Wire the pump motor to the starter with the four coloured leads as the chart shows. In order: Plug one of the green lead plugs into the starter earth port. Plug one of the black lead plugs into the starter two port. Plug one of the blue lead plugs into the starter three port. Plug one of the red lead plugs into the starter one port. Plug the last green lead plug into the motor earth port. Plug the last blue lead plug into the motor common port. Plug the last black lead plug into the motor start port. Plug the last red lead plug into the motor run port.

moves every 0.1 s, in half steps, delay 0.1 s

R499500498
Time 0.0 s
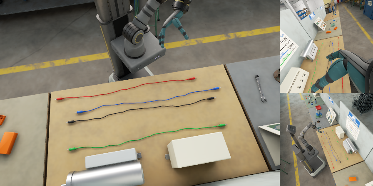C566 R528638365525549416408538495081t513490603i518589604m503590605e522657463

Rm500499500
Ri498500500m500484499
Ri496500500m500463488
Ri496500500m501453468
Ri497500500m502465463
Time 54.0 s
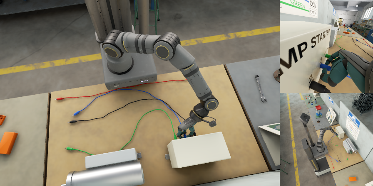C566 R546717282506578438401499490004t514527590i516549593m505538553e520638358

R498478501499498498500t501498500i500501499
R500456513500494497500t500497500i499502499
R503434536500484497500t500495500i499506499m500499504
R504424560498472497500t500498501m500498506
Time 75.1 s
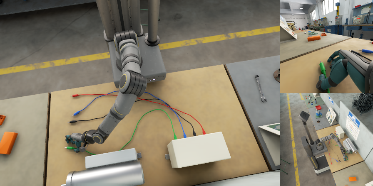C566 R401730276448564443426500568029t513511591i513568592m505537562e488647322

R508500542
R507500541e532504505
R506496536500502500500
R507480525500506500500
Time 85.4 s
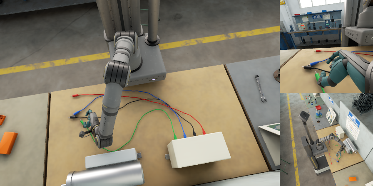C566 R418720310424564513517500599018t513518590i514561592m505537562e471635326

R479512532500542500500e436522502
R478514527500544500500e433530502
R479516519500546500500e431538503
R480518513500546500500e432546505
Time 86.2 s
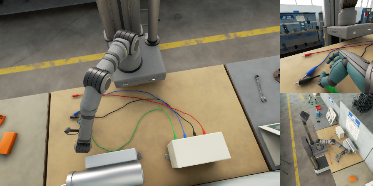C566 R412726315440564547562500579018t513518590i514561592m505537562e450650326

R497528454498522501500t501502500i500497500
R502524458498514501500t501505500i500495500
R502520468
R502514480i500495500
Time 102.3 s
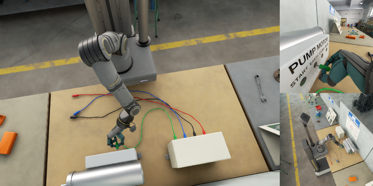C566 R463716272512572431401500483003t516526590i516546592m505538553e458616336

R504498486500504500500
R506498485500506500500
R508498484500506500500t501512495i503486489
R508500481500506500500t502514494i504484488
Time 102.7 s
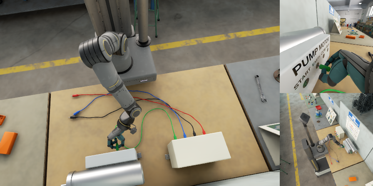C566 R463716271510572431401500486003t515526590i515546592m505538553e458616335

R508500478t503516492i504482485
R508500478t504519490i505480483
R510500477t504520489i505479481
R509500475t505521489i506478480
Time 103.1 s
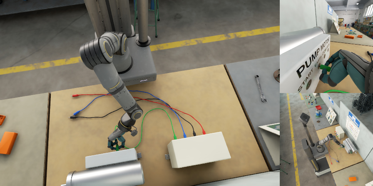C566 R463716269508572431401500488003t514527590i515546592m505538553e459617334

R509500475t504522487i506478482
R508498478
R505500491
R502498503
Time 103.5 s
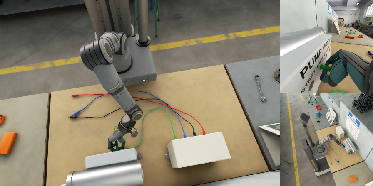C566 R464716268508572431401500488002t513527589i515547593m505538553e459618334

R502500506500500500500
R501500507
hold
hold
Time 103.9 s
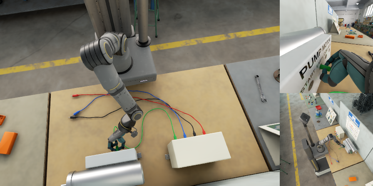C566 R464716269508572431401500488002t514527590i515547593m505538553e459617334

R502498503
hold
hold
hold
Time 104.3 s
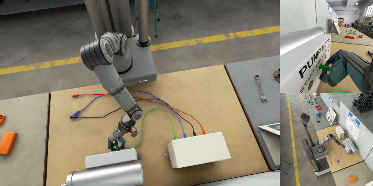C566 R464716269508572431401500488002t514527590i515547593m505538553e459617335

hold
R502500499t502517490i504482486
R501500494t500506497i501493496
Rt500499500i500501500
R499496496t500498500
R497480502500502500500t501498500i500501500
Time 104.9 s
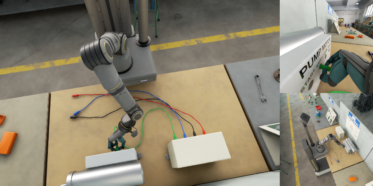C566 R464716268508572431401500488004t514527590i515548593m505538553e459617334

R492458509500506500500t501497500i500502499
R480436523498516501500t500495500i499507499m500500501e496456547
R468426538498526501500t500496500i499507499m500499505
R454434549498538501500t500500501m500498506
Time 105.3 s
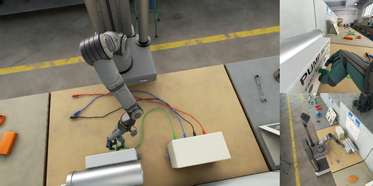C566 R462710270505571430400500493010t514522590i515553592m505538554e458611341

R447448552498544501500t500500501i500504499m500499506
R446464550497548502500t499496500i499505499m500500505
R444474549497548502500
R445484546497548502500
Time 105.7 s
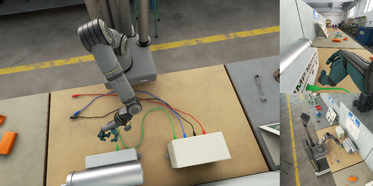C566 R453701279487570430402499517015t514520591i514559591m505536561e459607347

R445488546498548501500t500499500i500501500
R445494546498548501500
R446498545500548503500
R446504545498548504500
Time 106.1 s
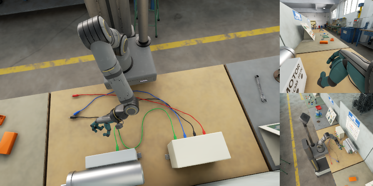C566 R443699287468569435410499543018t514518590i514560591m505537562e458607347

R448508544498548504500
R447512542497548502500
R448514541497548502500
R450520540497548502500
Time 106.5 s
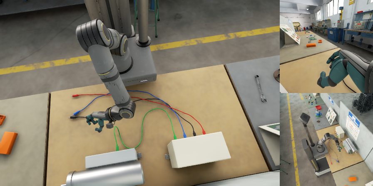C566 R432701295448567447427498569018t514518590i514560591m505537562e456609344

R451524538498548501500
R451530538498548501500
R451532538498548501500
R450536540497548502500e466534473
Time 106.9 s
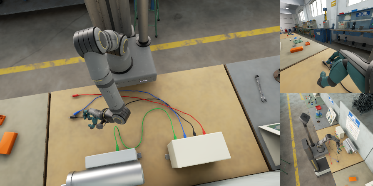C566 R425704301437566460446499584018t514518590i514560591m505537562e453613340

R450538540497546502500
R447542539497544502500
R448544538498540501500
R451544538498534501500
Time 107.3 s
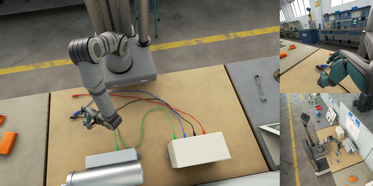C566 R416711308427565477470500595018t514518590i514560591m505537562e447619336

R454544536498528501500
R461540531500520500500
R469534525500512500500
R481522515500506500500
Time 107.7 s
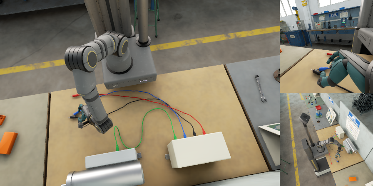C566 R408718314424564489485500599018t514518590i514560591m505537562e443624333

R491510507
hold
hold
hold
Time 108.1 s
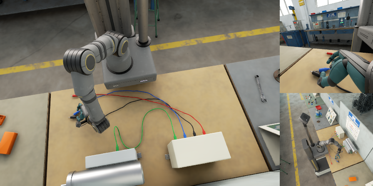C566 R407720316424564490487500599018t514518590i514560591m505537562e442625333

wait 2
R502500509500490500500
R504500518500478500500
R504500528500466500500
R504500530500460500500
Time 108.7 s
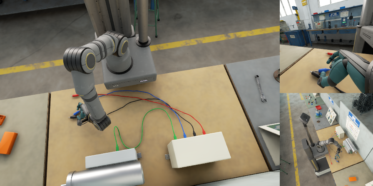C566 R407720318426564480475500597018t514518590i514560591m505537562e443622334

R501502530500458500500
R497504528500456500500
R490506523500456500500
R484510515500456500500
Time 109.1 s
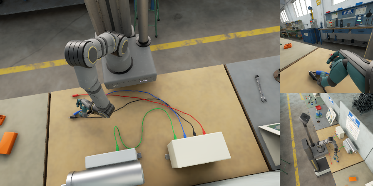C566 R406721322433564462451500587018t514518590i514560591m505537562e445618337

R473518501500458500500
R464528490500462500500e479516493
R466540486502470499500
R472546487502478499500t500503500i500498500
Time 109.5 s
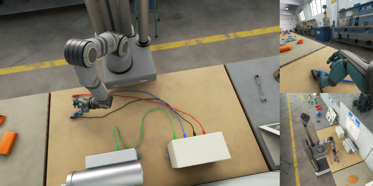C566 R402726320442564450434500575018t514518590i514560591m505537562e443620337

R484544492t501505500i501495500
R491536495500494500500
R498522497i500495500
R499512498t500502500i500496500
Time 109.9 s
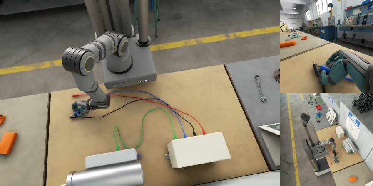C566 R400731319444564447431500573011t515522590i515555591m505537562e441625333

Rt499502500i500496500
Rt499503500i501495500
Rt499504500
Rt499505500i501496501
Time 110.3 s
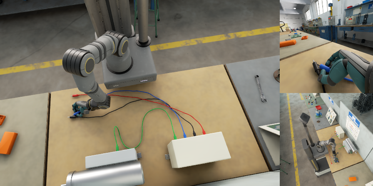C566 R400731319445564447431500573007t516523591i515550591m505537562e441626333

Ri500496500
Rt498500499i500495500
Rt498502498i500497498
R500500500t499507496i501494496m500500498
